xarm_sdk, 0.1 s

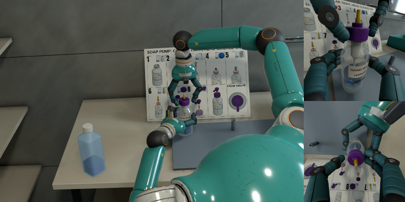R 588 -244 958, 1 0 -100, 52 85 1, 47, tips 0 -32 146, 12 32 146, -12 32 147. L 595 -248 893, 45 -89 -9, -89 -45 0, 47, tips 0 33 145, 12 -31 147, -12 -33 146. Base. Camera -578 674 1768, 73 -48 -48, -58 -81 -7
right.set_servo_cartesian([588.2, -244.2, 957.5, 179.5, 0.4, 148.6])
right.set_gripper_position(317)
right.move_thumb(0.0, -32.1, 145.6)
right.move_index(11.5, 31.8, 146.5)
right.move_middle(-11.5, 32.2, 146.6)
left.set_servo_cartesian([594.7, -247.5, 892.6, 179.6, -84.7, -63.1])
left.set_gripper_position(319)
left.move_thumb(0.0, 33.0, 144.9)
left.move_index(11.5, -30.5, 146.7)
left.move_middle(-11.5, -32.5, 146.2)
base.move(0.0, 0.0, 0.0)

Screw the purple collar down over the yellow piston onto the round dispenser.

right.set_servo_cartesian([586.8, -244.6, 958.2, 179.8, 0.4, 162.4])
right.set_gripper_position(318)
right.move_thumb(0.0, -31.6, 145.1)
right.move_index(11.5, 31.9, 146.6)
right.move_middle(-11.5, 31.2, 146.6)
left.set_servo_cartesian([594.4, -247.7, 892.9, 180.3, -84.7, -63.7])
left.set_gripper_position(222)
left.move_thumb(0.0, 9.2, 138.0)
left.move_index(11.5, -9.8, 141.4)
left.move_middle(-11.5, -14.8, 142.3)
base.move(0.0, 0.2, 0.0)
